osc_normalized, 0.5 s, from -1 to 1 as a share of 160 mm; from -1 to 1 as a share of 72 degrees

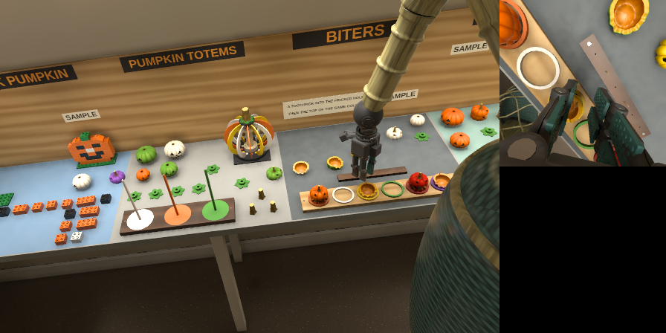R 602 -243 81, 0 0 -100, 13 -99 0, 28. Base. Camera -64 557 1054, 65 -37 -67, -58 -81 -12

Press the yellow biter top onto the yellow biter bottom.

[0.486, -0.408, 0.060, 0.000, 0.000, 0.000, 0.00, 0.000, 0.000, 0.000]
